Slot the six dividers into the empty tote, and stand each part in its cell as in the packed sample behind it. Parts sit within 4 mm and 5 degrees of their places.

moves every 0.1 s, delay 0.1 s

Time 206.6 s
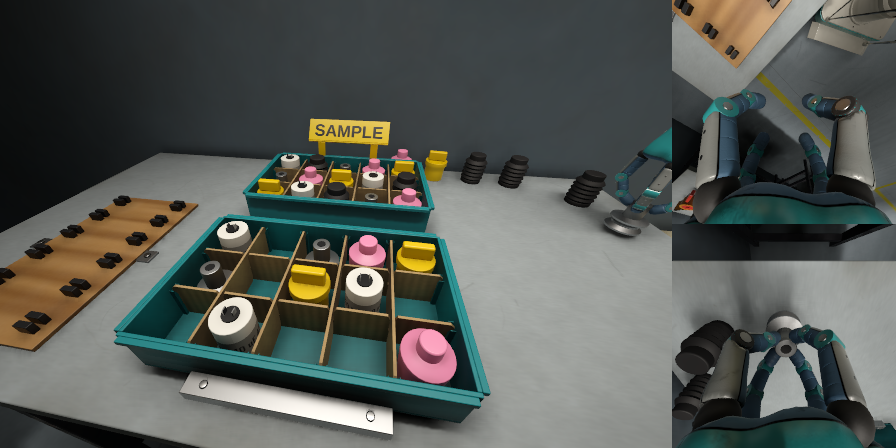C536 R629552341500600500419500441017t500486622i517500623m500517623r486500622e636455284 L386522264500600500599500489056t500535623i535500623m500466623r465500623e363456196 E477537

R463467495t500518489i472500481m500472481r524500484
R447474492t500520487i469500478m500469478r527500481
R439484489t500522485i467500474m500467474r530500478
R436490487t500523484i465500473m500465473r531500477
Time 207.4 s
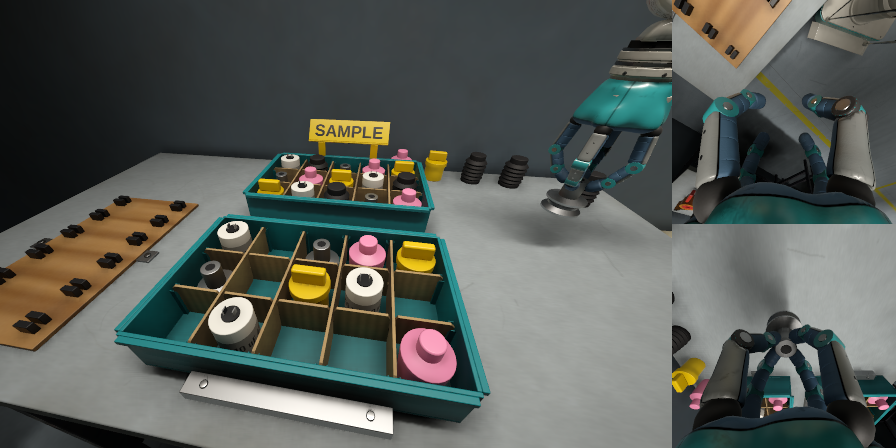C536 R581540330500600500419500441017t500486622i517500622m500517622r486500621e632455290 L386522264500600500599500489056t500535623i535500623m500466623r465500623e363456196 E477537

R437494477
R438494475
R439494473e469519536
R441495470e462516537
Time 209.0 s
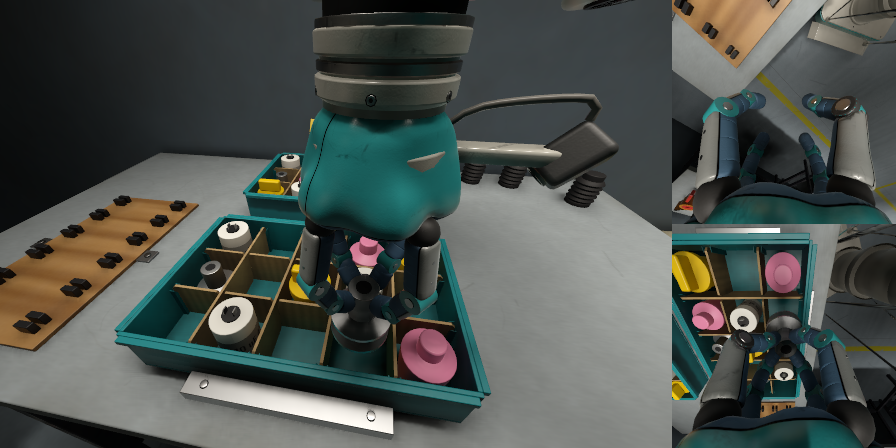C536 R505538280500600500419500441017t500486622i517500622m500517622r486500621e562482325 L386522264500600500599500489056t500535623i535500623m500466623r465500623e363456196 E477537

Rm501465472r530500479
Rm501465472
Rm501465472
Rm501465472
Rm501465472
Rm502465472
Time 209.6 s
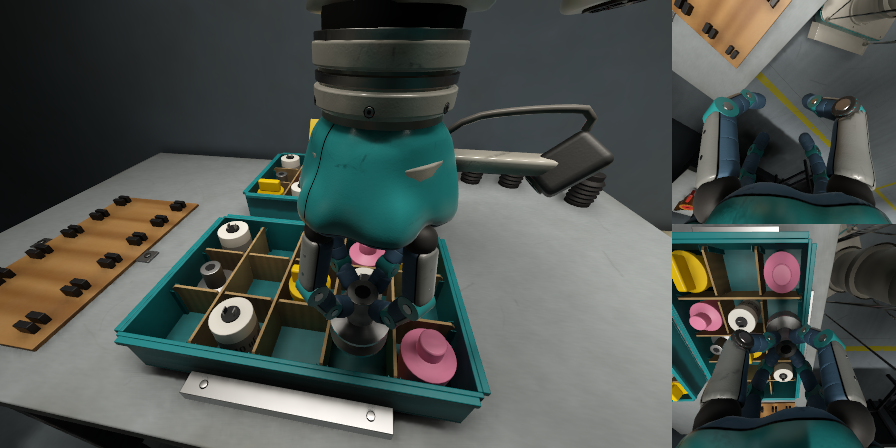C536 R505538280500600500419500441017t500486622i517500622m500517622r486500622e562482325 L386522264500600500599500489056t500535623i535500623m500466623r465500623e363456196 E477537

Rm502465471
R501500500m502465471
R502510501m502465471
R503522502m502465471r529500479
R502531501m502465471
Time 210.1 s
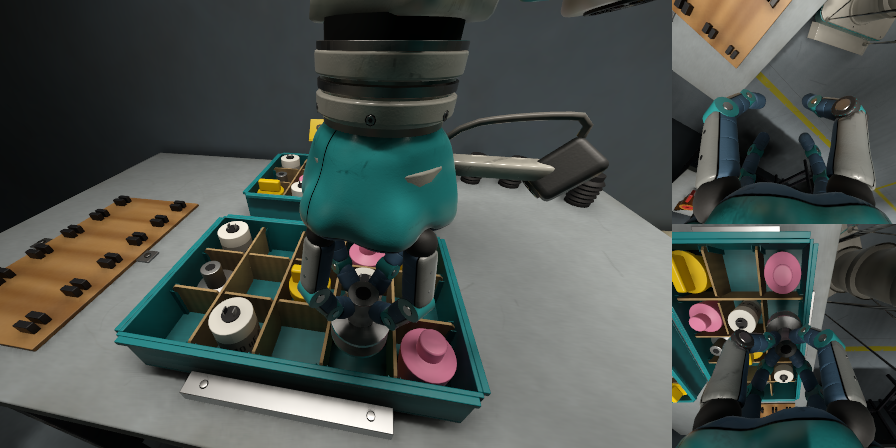C536 R506541281500600499419500441017t500486622i517500622m500517622r486500622e564485324 L386522264500600500599500489056t500535623i535500623m500466623r465500623e363456196 E477537

R501534499m502465471
R501527499m502465471
R501516499i465500471m502465471
R500506499m502465471
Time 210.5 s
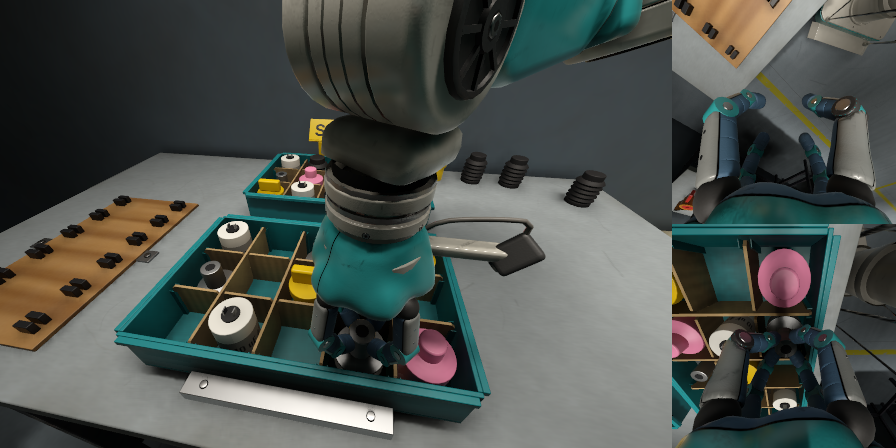C536 R506553281500600499419500441017t500486622i517500622m500517622r486500622e565492323 L386522264500600500599500489056t500535623i535500623m500466623r465500623e363456196 E477537

R500501499m502465471
Rm502465472r529500480
Rm502465472
Rm502465471
Rm502465471
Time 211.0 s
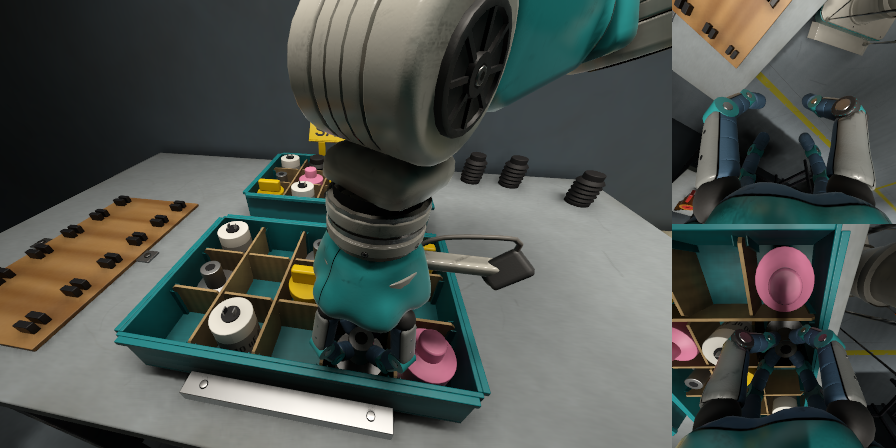C536 R506556281500600499419500441017t500486622i516500622m500517622r486500622e565493322 L386522264500600500599500489056t500535623i535500623m500466623r465500623e363456196 E477537

Rm502465471
Rm502465471
Rt500518489i472500480m502471480r523500486
R500499499t500506497i489500495m501489495r508500496
R500500499t500499500i501500500m500501500r499500500
Rt500498500i502500500m500502500r498500500
R500500499
hold
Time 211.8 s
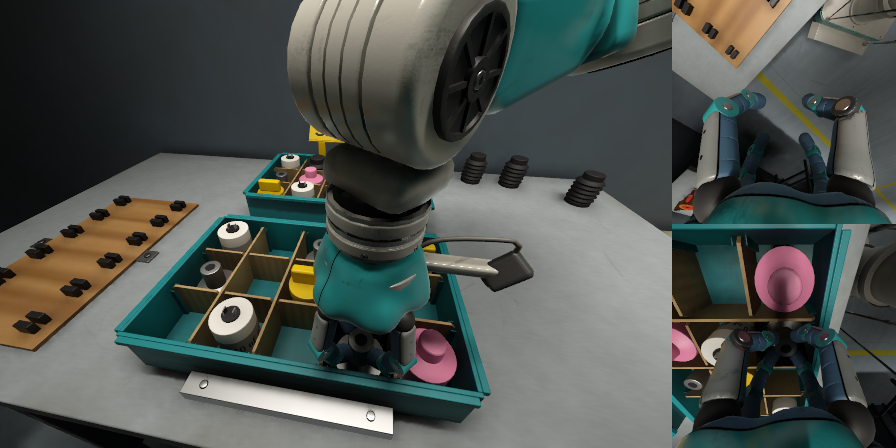C536 R506556281500600500419500441022t500484622i519500623m500519623r483500622e565493322 L386522264500600500599500489056t500535623i535500623m500466623r465500623e363456196 E477537

hold
Ri499500500
Rm500499500
R500497500t500496500i503500500m500503500r496500500
R500486500t500485501i513500500m500514500r486500501
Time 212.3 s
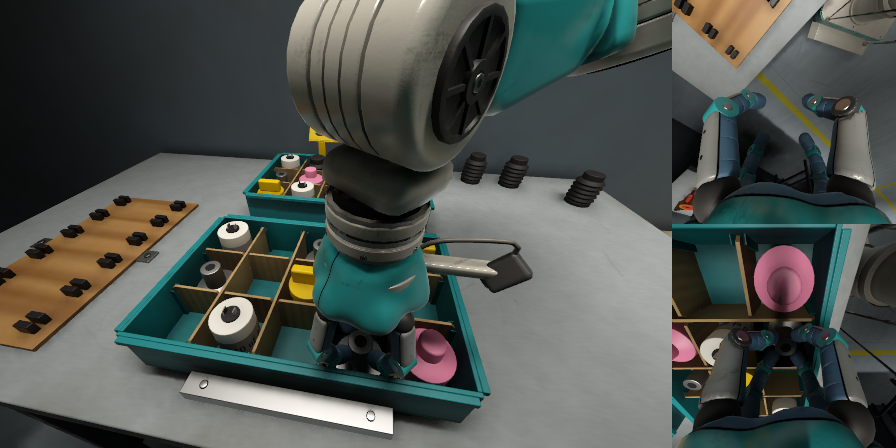C536 R506556281500600499419499441024t500483622i520500623m500520623r483500622e565493322 L386522264500600500599500489056t500535623i535500623m500466623r465500623e363456196 E477537

R503474502t500477501i522500500m500522500r478500501
R514469514t500473501i527500500m500526500r473500501
R526469528t500479500i521500500m500521500r477500500
R537478538i513500500
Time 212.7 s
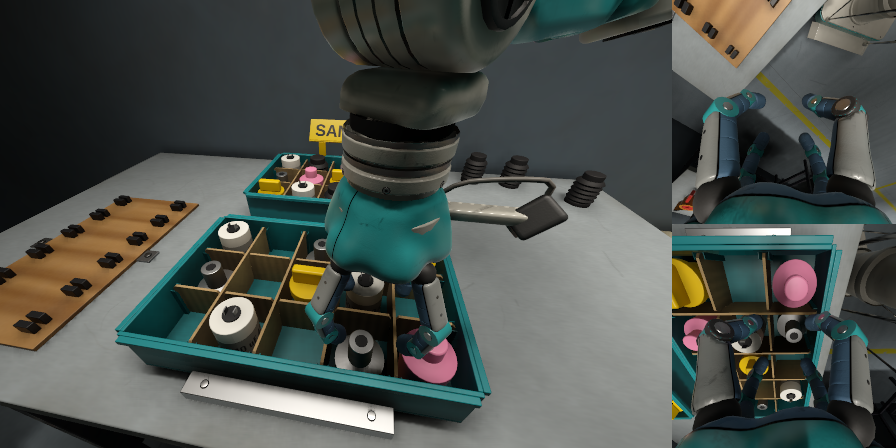C536 R512544287500600500419500441078t500454624i545500623m500545623r456500624e573484324 L386522264500600500599500489056t500535623i535500623m500466623r465500623e363456196 E477537

R543488543
R547494544
R548496543
R550498542
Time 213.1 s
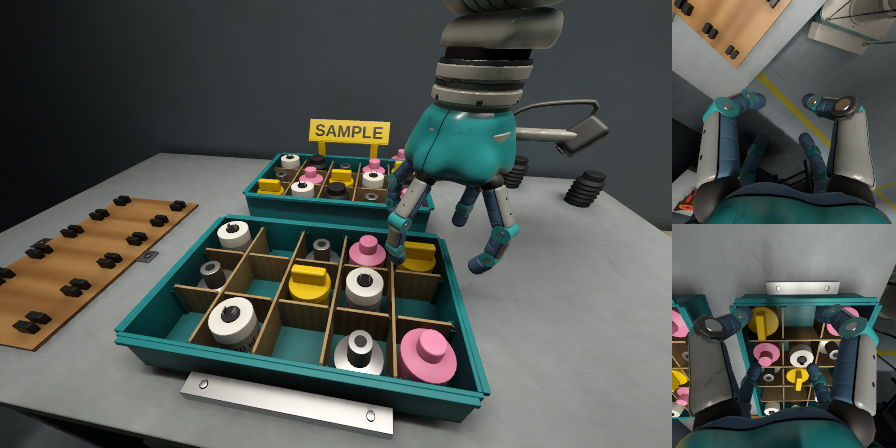C536 R531541306499600499419499441088t500449623i551500623m500551623r450500623e601473318 L386522264500600500599500489056t500535623i535500623m500466623r465500623e363456196 E477537

R551499541
R553499538
R554499537
R554499536e528480473
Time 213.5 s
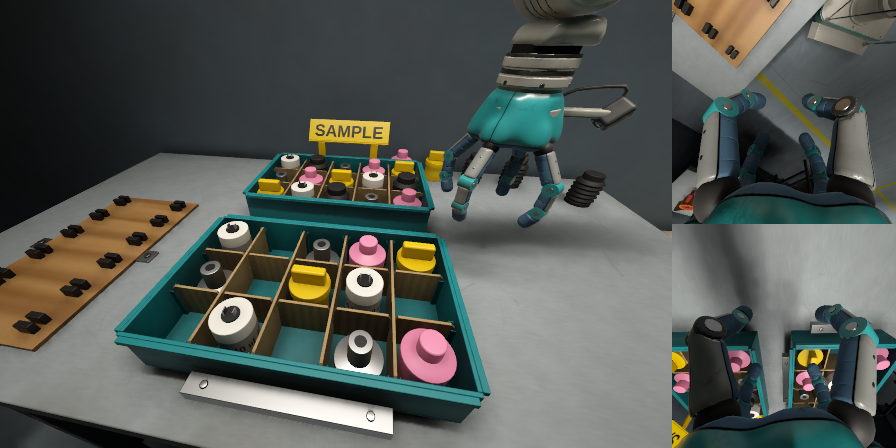C536 R553541323499600499419499442089t500449623i551500623m500551623r449500623e620465306 L386522264500600500599500489056t500535623i535500623m500466623r465500623e363456196 E477537

R555498534
R556498533
R557499532500500499500
R557499531
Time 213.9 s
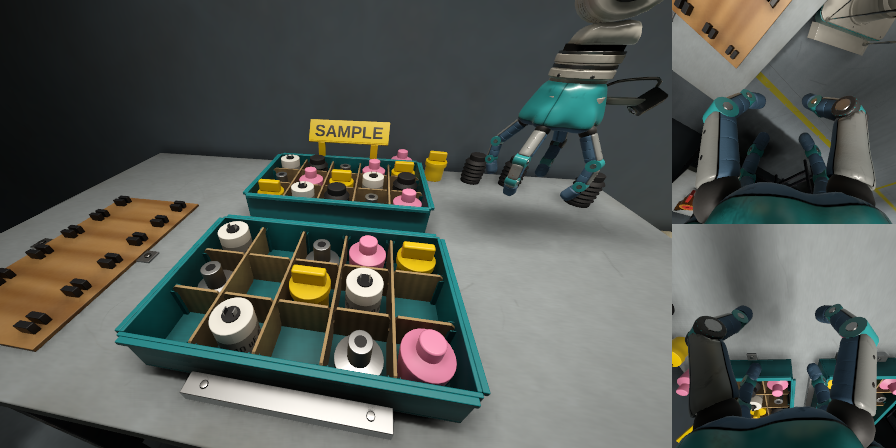C536 R577541338500600499419499442089t500449623i551500623m500551623r449500623e629459296 L386522264500600500599500489056t500535623i535500623m500466623r465500623e363456196 E477537

R557498530
R558498529
R558498529
R558499528
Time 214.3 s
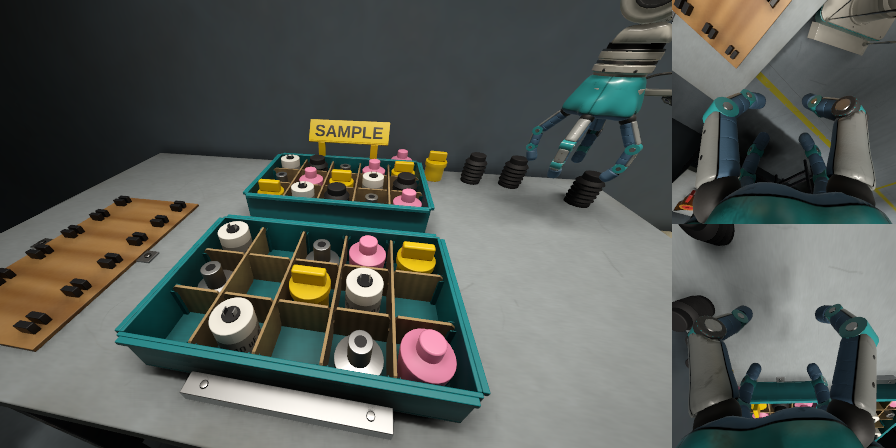C536 R602540352500600499419499442089t500449623i551500623m500551623r449500623e631458292 L386522264500600500599500489056t500535623i535500623m500466623r465500623e363456196 E477537

R556500527
R550502523
R542503519e494509509
R533505515
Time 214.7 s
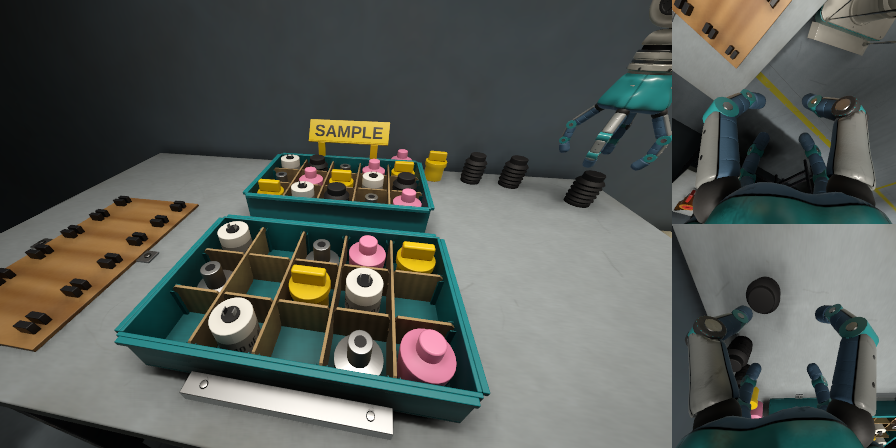C536 R624541362500600499419499442089t500449623i551500623m500551623r449500623e630462295 L386522264500600500599500489056t500535623i535500623m500466623r465500623e363456196 E477537

R523506511
R512506505
R505504501
hold
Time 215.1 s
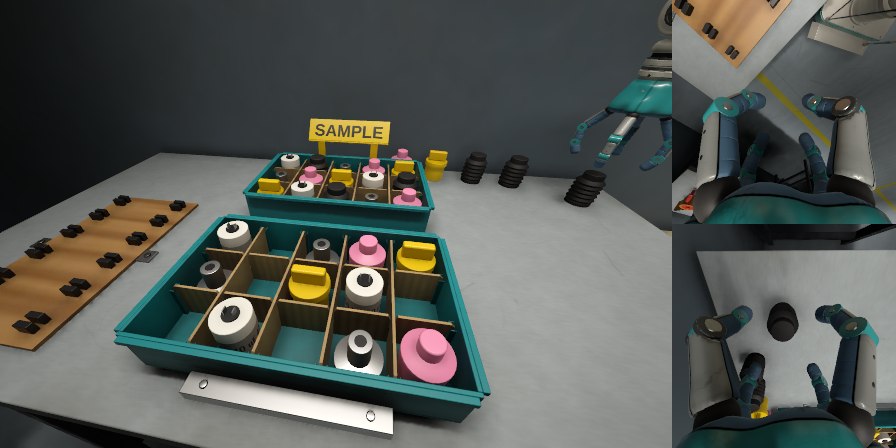C536 R630544365500600500419500442089t500449623i551500623m500551623r449500623e628465298 L386521264500600500599500489056t500535623i535500623m500466623r465500623e363456196 E477537

hold
hold
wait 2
R500507501t500509500i492500500m500491500r508500500
R499515502t500513500i488500500m500488500r512500500
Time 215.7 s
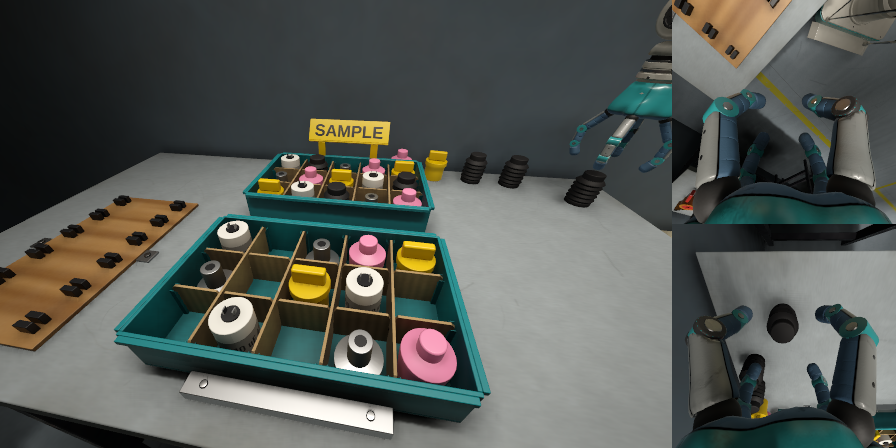C536 R630545365500600500419500442085t500451623i549500623m500549623r451500623e628466298 L386521264500600500599500489056t500535623i535500623m500466623r465500623e363456196 E477537

R499517501i488500500m500488500r512500500
R499514500t500511500i488500500m500488500r512500500
R500510499t500512500i488500500m500488500r512500500
R500506499t500512500i488500500m500488500r512500500
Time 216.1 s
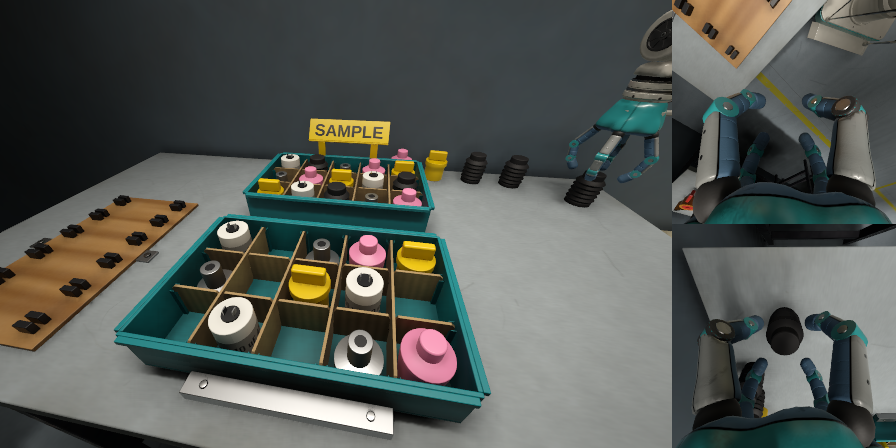C536 R630552366500600500419500442054t500467623i535500624m500534623r466500623e627470300 L386521264500600500599500489056t500535623i535500623m500466623r465500623e363456196 E477537

R500502499t500513500i487500500m500488500r512500500
Rt500512500i487500500m500488500r512500500
Rt500502499i497500499m500497499r503500499
Rt500506497i491500496m500491496r509500496
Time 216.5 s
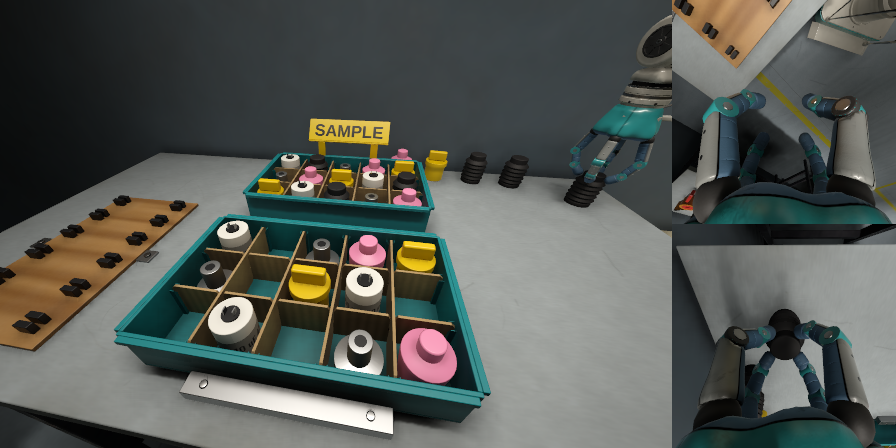C536 R630553366500600500419500442032t500479624i523500624m500524624r477500623e627470300 L386521264500600500599500489056t500535623i535500623m500466623r465500623e363456196 E477537

Rt500511495i484500493m500484493r515500494
Rt500514494i481500491m500481491r519500491
R500497499t500509496i487500495m500487495r512500495
R498489498
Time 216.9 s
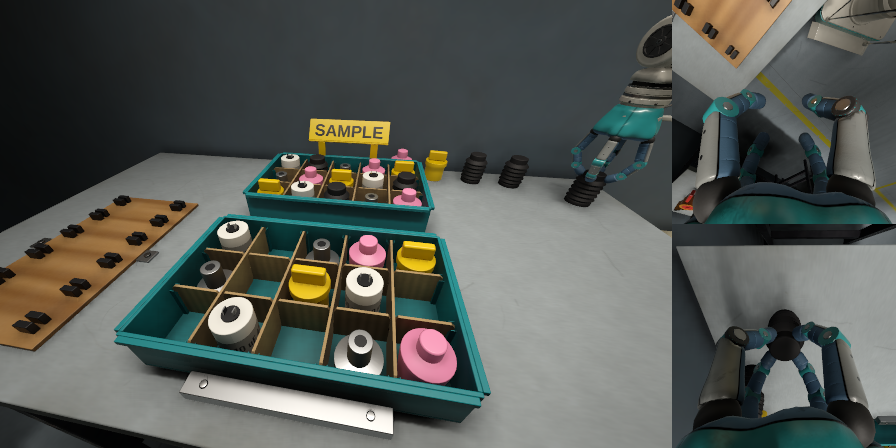C536 R630553366500600500419500442029t500480622i521500622m500522622r479500622e627470300 L386521264500600500599500489056t500535623i535500623m500466623r465500623e363456196 E477537

R493479496
R478473487
R462473478
R451478472
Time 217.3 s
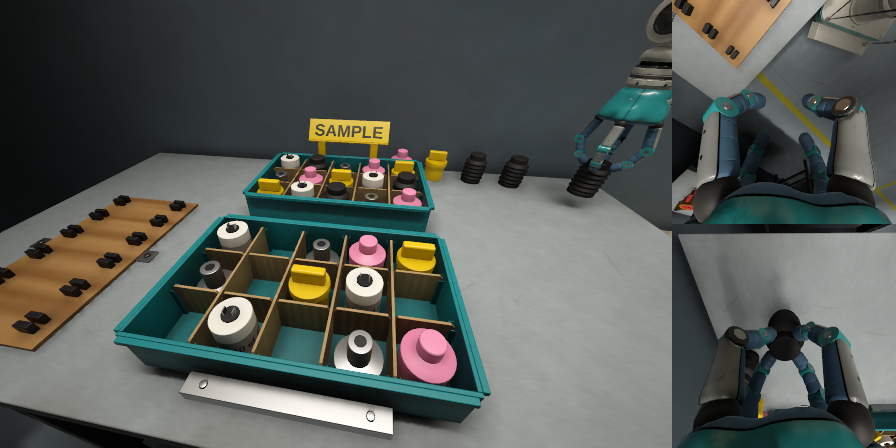C536 R621543360500600500419500442029t500480622i522500623m500522622r479500622e630462295 L386521264500600500599500489056t500535623i535500623m500466623r465500623e363456196 E477537

R446484469
R444490467
R443491467t500510496i485500494m500485494r514500494
R443492466t500508497i487500495m500487495r512500495e498493501
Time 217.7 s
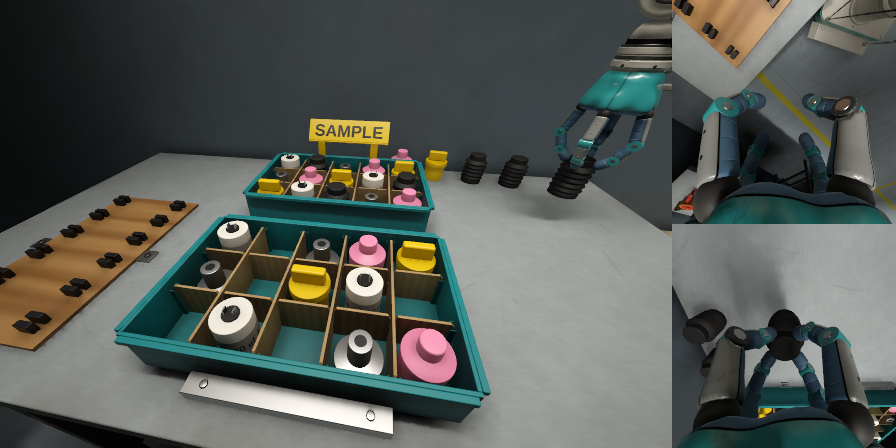C536 R597538347500600500419501442029t500480622i521500623m500522622r479500622e632456291 L386521264500600500599500489056t500535623i535500623m500466623r465500623e363456196 E477537

R444492465
R444492465
R444493464t500509496
R445493463
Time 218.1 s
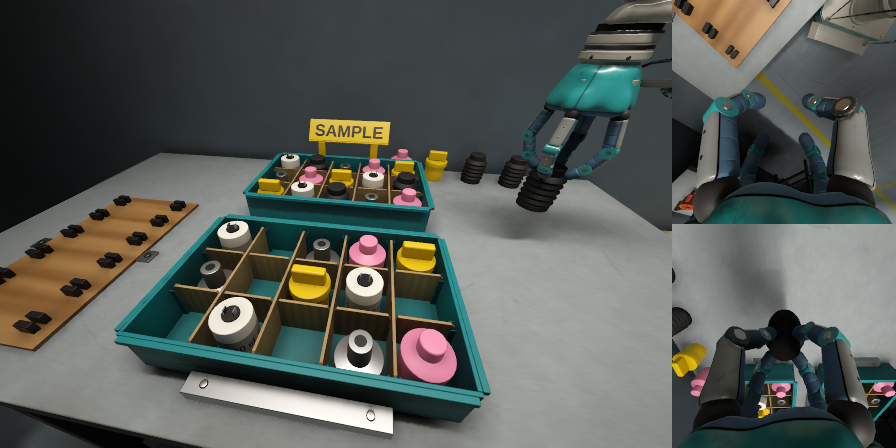C536 R573536331500600500419500441029t500480623i522500623m500522622r479500622e629456295 L386521264500600500599500489056t500535623i535500623m500466623r465500623e363456196 E477537

R445492463
R446492462
R447493461e469512532
R448494460
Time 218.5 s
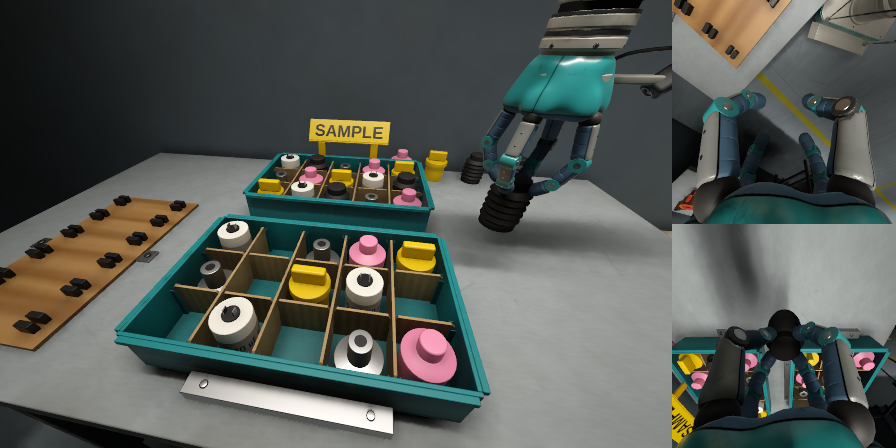C536 R549533315500600500419500441029t500480623i522500623m500522622r479500622e619462307 L386521264500600500599500489056t500535623i535500623m500466623r465500623e363456196 E477537

R450494460
R455496462
R462498467
R471501474
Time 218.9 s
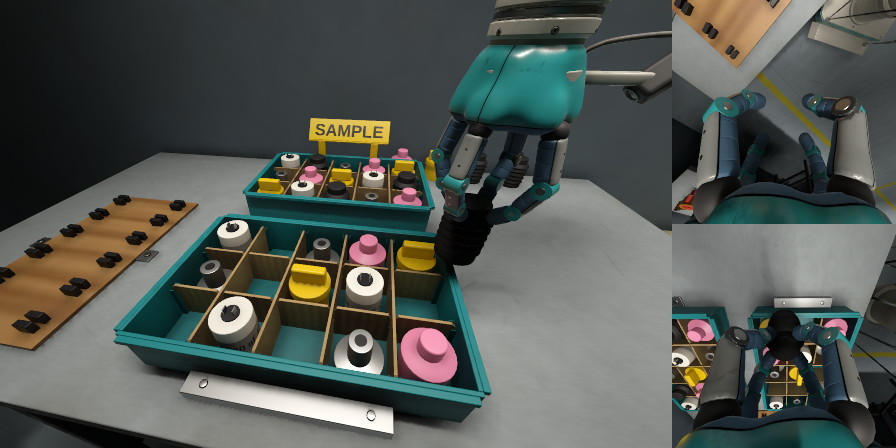C536 R530532299501600500419500441029t500480623i522500623m500522622r479500622e598468320 L386521264500600500599500489056t500535623i535500623m500466623r465500623e363456196 E477537

R480504481500500501500
R489505489
R496504495
hold
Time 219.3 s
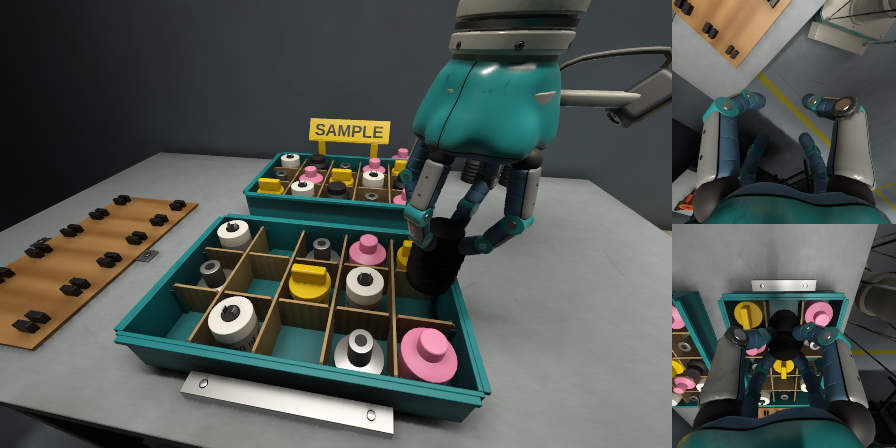C536 R524534294500600500419500441029t500480623i522500623m500522622r479500622e590472323 L386521264500600500599500489056t500535623i535500623m500466623r465500623e363456196 E477537

R500499499
hold
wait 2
R501511500501500499500
R502524501
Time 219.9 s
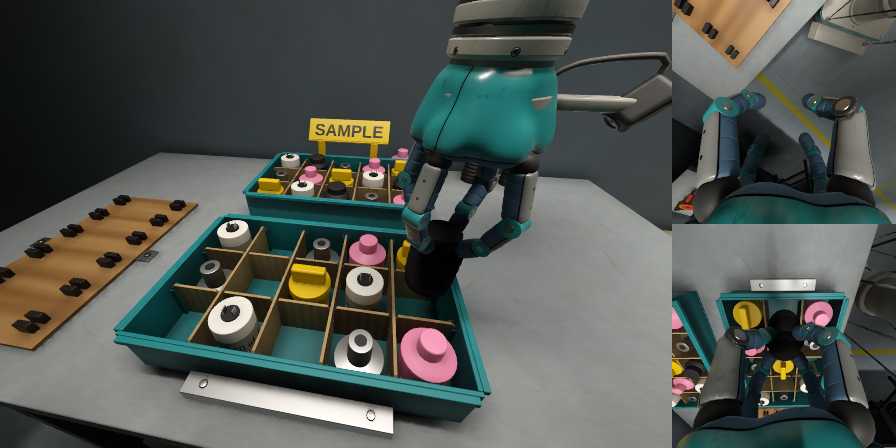C536 R524536294500600500419500441029t500480623i522500623m500522622r479500622e589473323 L386521264500600500599500489056t500535623i535500623m500466623r465500623e363456196 E477537

R502533501
R501534500
R500527499
R500516499i488499495r512499495
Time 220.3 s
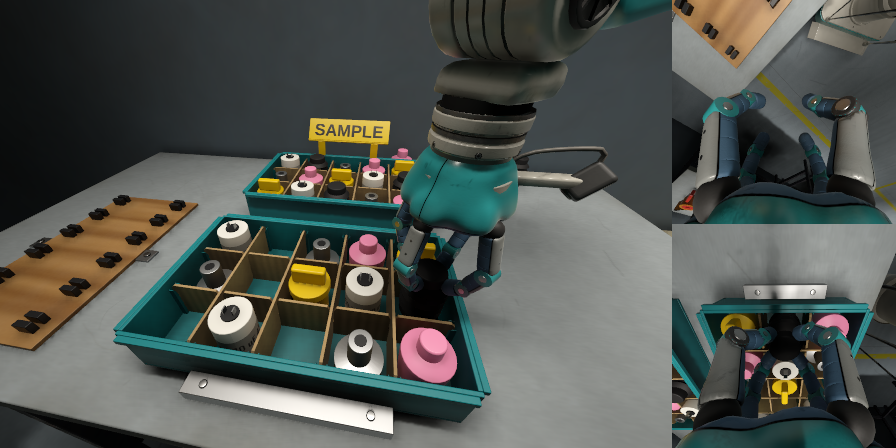C536 R525550294501600500419501442029t500480623i522500623m500522622r479500622e589483322 L386521264500600500599500489056t500535623i535500623m500466623r465500623e363456196 E477537

R500507499i488499495m500488495r512499495
Ri488499495r512499495
Ri487499495r512499495
Ri487499495r512499495
Ri488499494r512499494
Ri488499494r512499494
Ri488499495r512499495
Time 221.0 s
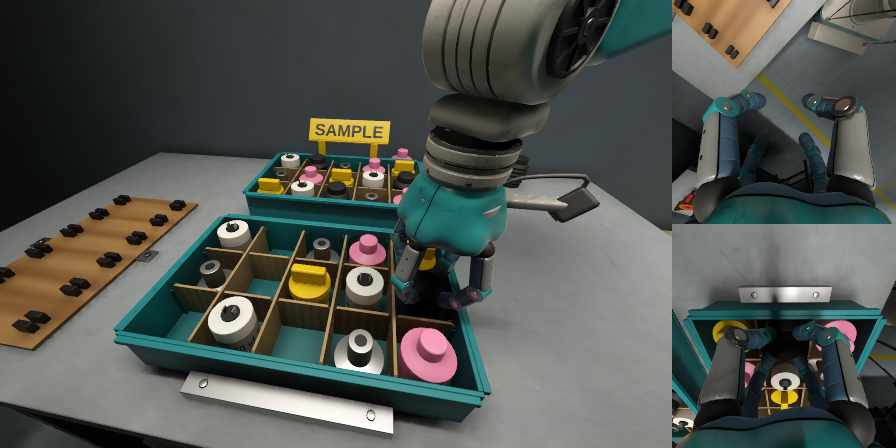C536 R525552294501600500419501441029t500480623i522500622m500522622r479500622e589484322 L386521264500600500599500489056t500535623i535500623m500466623r465500623e363456196 E477537

Ri488499495r512499495
Rt500506497i491499496m500491496r509499496
Rt500502499i497500499m500497499r503500499
R500500500t500499500i501500500m500501500r499500500
Rt500498500i502500500m500502500r498500500
R500500499t500498500i502500500m500502500r498500500
hold
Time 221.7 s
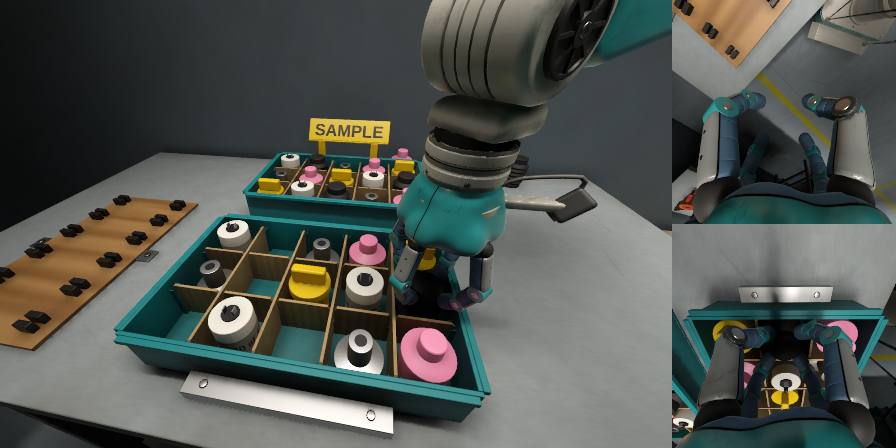C536 R524552294501600500419501441034t500478623i524500623m500524623r477500622e589484322 L386521264500600500599500489056t500535623i535500623m500466623r465500623e363456196 E477537

Rt500499500
Rt500498500r499500500
Rt500498500i501500500r499500500
R500497500t500495500i504500500m500504500r495500500
R502488501t500487500i513500500m500512500r487500500
R506478506t500480500i520500500m500520500r479500500
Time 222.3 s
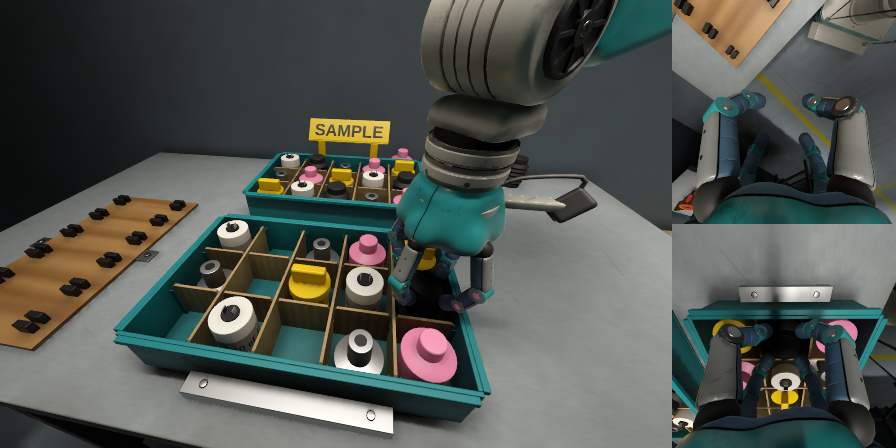C536 R525550295501600500419501441045t500470623i529500623m500529623r472500622e590483322 L386521264500600500599500489056t500535623i535500623m500466623r465500623e363456196 E477537

R518475519t500478500i522500500m500522500r477500500
R530477532i516500500m500516500r484500500
R538485541r491500500
R541491545t500498500
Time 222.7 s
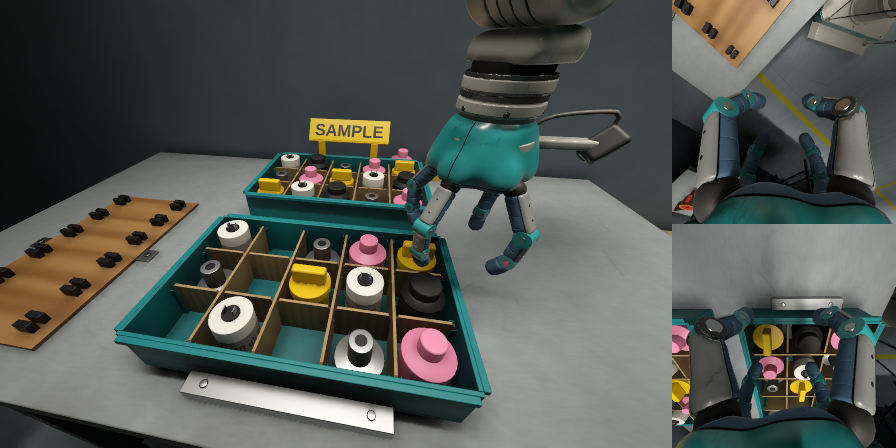C536 R536542307500600500419501441087t500449623i550500623m500550623r450500623e605471317 L386521264500600500599500489056t500535623i535500623m500466623r465500623e363456196 E477537

R543495546e539477475
R544497546e530480477
R543498546
R543499546
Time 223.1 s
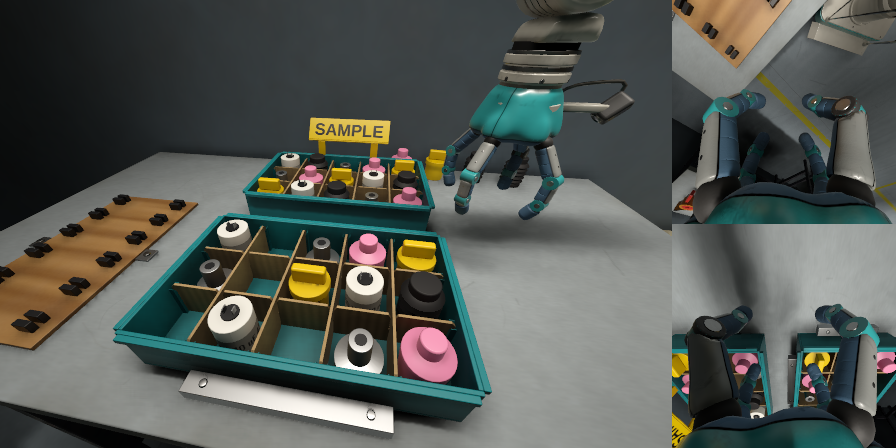C536 R554541327500600500419500442088t500449623i551500623m500551623r449500623e619463307 L386521264500600500599500489056t500535623i535500623m500466623r465500623e363456196 E477537

R543499546
R543498546500500500500
R543498546
R542499546
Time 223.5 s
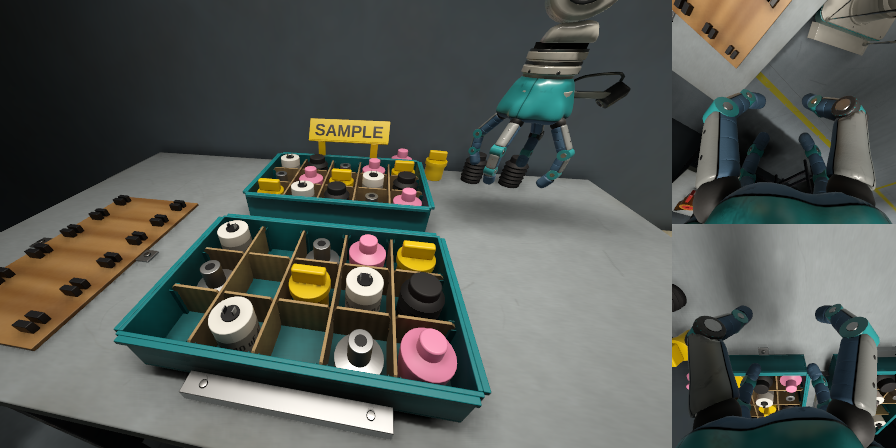C536 R573540348500600500419500442088t500449623i551500623m500551623r449500623e623462303 L386521264500600500599500489056t500535623i535500623m500466623r465500623e363456196 E477537

R542499546
R542499546
R542499545e488507512
R541500543500500500500
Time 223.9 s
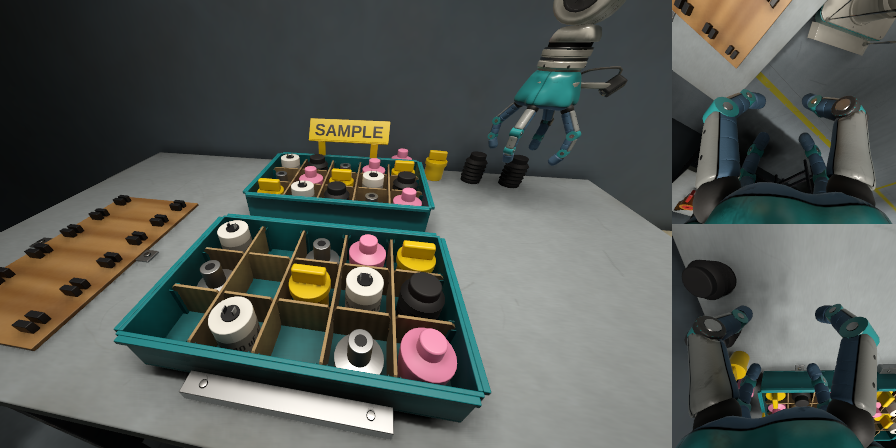C536 R591540368500600500419500442088t500449623i551500623m500551623r449500623e620465306 L386521264500600500599500489056t500535623i535500623m500466623r465500623e363456196 E477537

R536501539
R530504532
R523506523
R516506516
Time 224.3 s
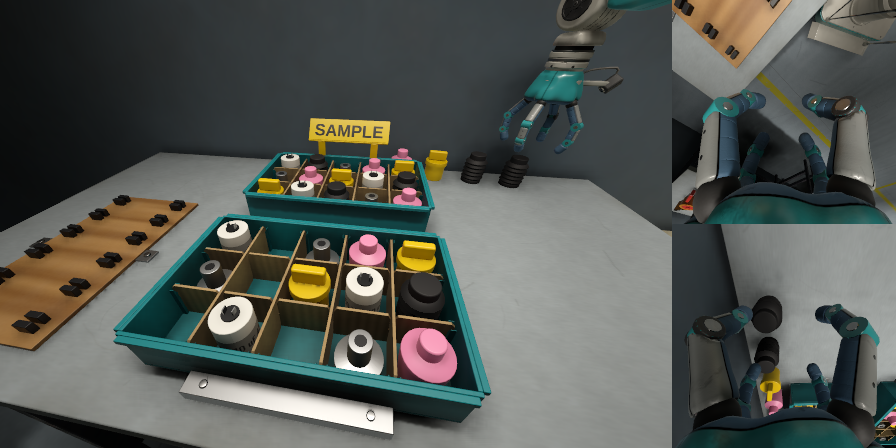C536 R603542382499600500419499442088t500449623i551500623m500551623r449500623e612472312 L386521264500600500599500489056t500535623i535500623m500466623r465500623e363456196 E477537

R509504508
R504502503
R501501500
hold
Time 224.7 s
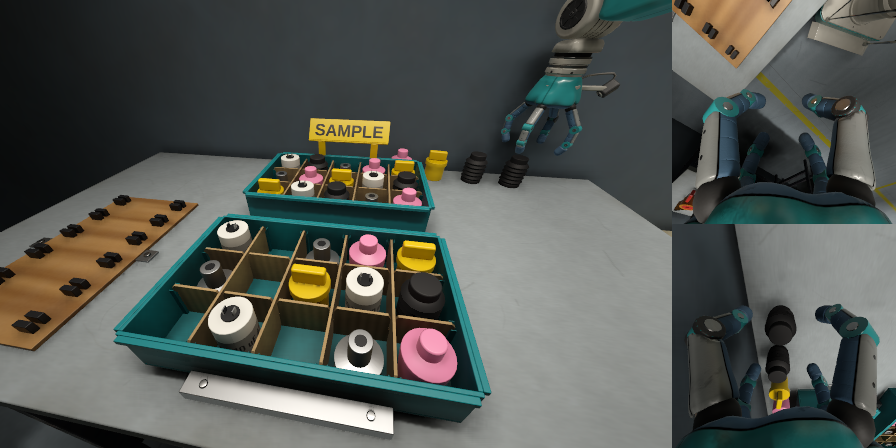C536 R606544385500600500419500442088t500449623i551500623m500551623r449500623e609474314 L386521264500600500599500489056t500535623i535500623m500466623r465500623e363456196 E477537

hold
hold
hold
R498506502t500510500i492500500m500491500r509500500
R496513505t500513500i488500500m500488500r513500500
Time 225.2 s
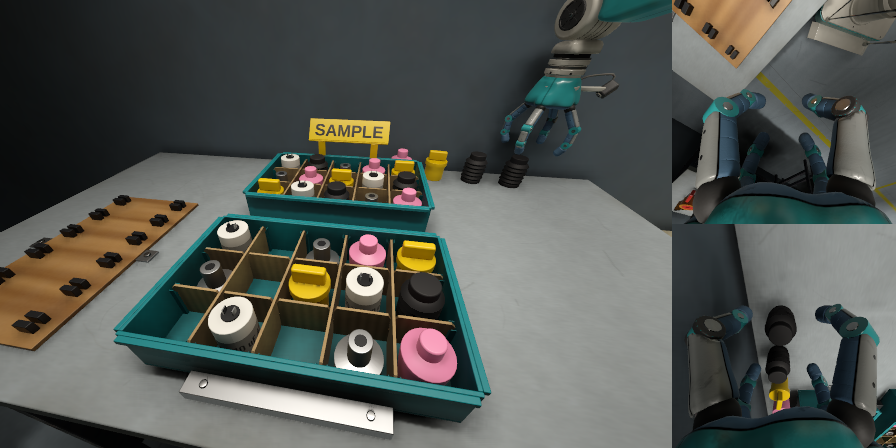C536 R605545385500600500419500442085t500451623i549500623m500549623r451500623e608475315 L386521264500600500599500489056t500535623i535500623m500466623r465500623e363456196 E477537

R497516504t500512500i488500500m500488500r512500500
R499514501t500511500i488500500m500488500r512500500
R500510499t500512500i488500500m500488500r512500500
R501506499t500512500i488500500m500488500r512500500
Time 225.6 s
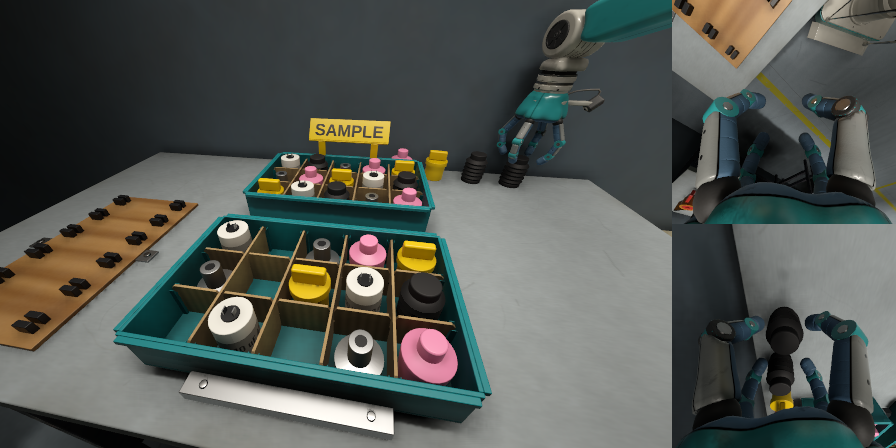C536 R604552386500600500419500442054t500467623i535500623m500534623r466500623e604480316 L386521264500600500599500489056t500535623i535500623m500466623r465500623e363456196 E477537

Rt500512500i488500500m500488500r512500500
R500500499t500512500i488500500m500488500r512500500
Rt500505500i489500500m500489500r511500500
Rt500501500i494500500m500499500r505500500
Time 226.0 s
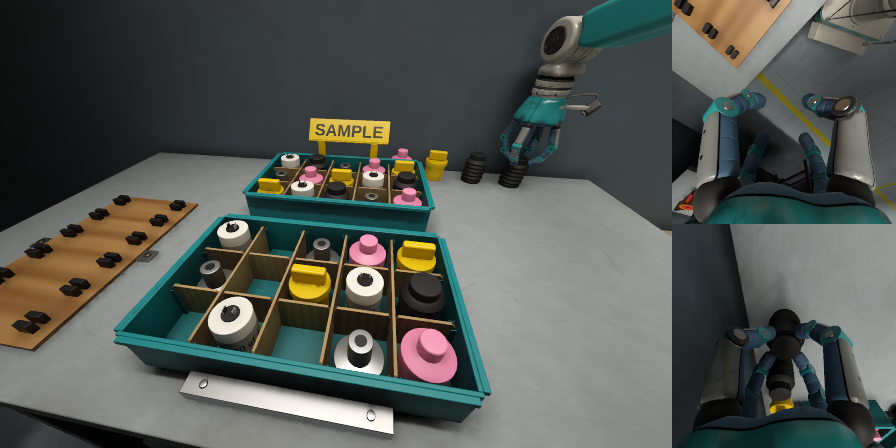C536 R604553386500600500419500442031t500479624i523500624m500523624r478500624e604480316 L386521264500600500599500489056t500535623i535500623m500466623r465500623e363456196 E477537

Rt500505498i495500498m500495498r504500498
Rt500511495i488500494m500487494r511500494
Rt500515493i481500490m500479490r518500490
Rt500515493i479500489m500478489r520500490
R500496499
